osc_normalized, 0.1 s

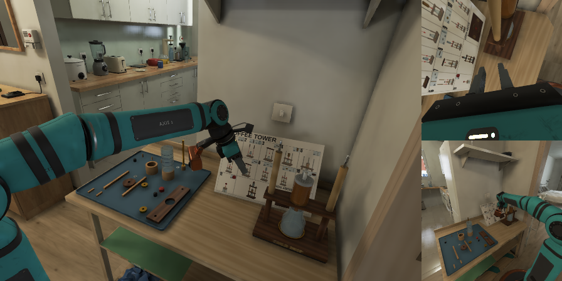R 446 -458 250, 4 -52 -85, -100 -8 0, 28. Base. Camera -217 -338 676, 90 -1 -44, 1 -100 4

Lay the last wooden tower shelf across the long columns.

[0.032, 0.114, -0.088, 0.054, 0.002, 0.030, 0.62, 0.000, 0.000, 0.000]
